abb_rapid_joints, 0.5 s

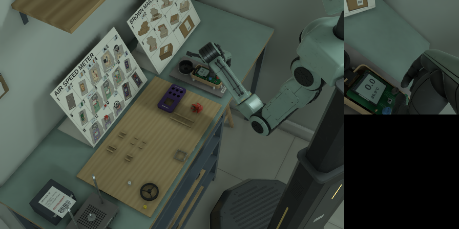R joints -15 10 109 -36 -106 57, 562 11 834, -5 -1 -100, 53 -85 -2, 6, tips 22 38 128, 24 75 130, 8 52 89, -13 48 79. Torso joints 612. Base. Camera -491 780 2288, 52 -27 -81, -47 -88 -1
MoveAbsJ [-14.5,10.2,109.1,-36.3,-106.0,57.3], vmax, fine, tool0;
g_MoveTo 5.8;
Set_thumb [22.4,38.4,128.4];
Set_index [23.8,74.5,130.5];
Set_middle [8.3,52.2,89.4];
Set_ring [-13.2,48.3,79.5];
Set_torso [612.4];
Set_base [0.0,0.0,0.0];

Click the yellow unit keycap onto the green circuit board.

MoveAbsJ [-18.6,5.2,117.2,-33.2,-103.1,47.3], vmax, fine, tool0;
g_MoveTo 8.7;
Set_thumb [22.5,36.9,128.4];
Set_index [23.7,76.0,130.1];
Set_middle [8.3,52.3,89.2];
Set_ring [-13.2,48.4,79.1];
